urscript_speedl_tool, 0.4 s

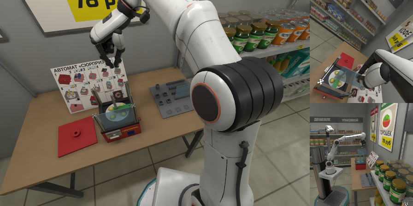R -174 316 478, -5 100 5, -97 -4 -24, 0, tips 21 56 176, 24 74 178, 9 64 89, -14 61 80, -31 59 73. Base. Camera 722, 0 77 64, 100 0 0

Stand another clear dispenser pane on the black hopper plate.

speedl(in_tool([0.082, 0.240, 0.004, 0.00, 0.00, -0.01]), a=5)
rq_move(255)
set_thumb([0.000, 0.000, 0.000])
set_index([0.000, 0.000, 0.000])
set_middle([0.000, 0.000, 0.000])
set_ring([0.000, 0.000, 0.000])
set_little([0.000, 0.000, 0.000])
set_base([0.000, 0.000, 0.000])
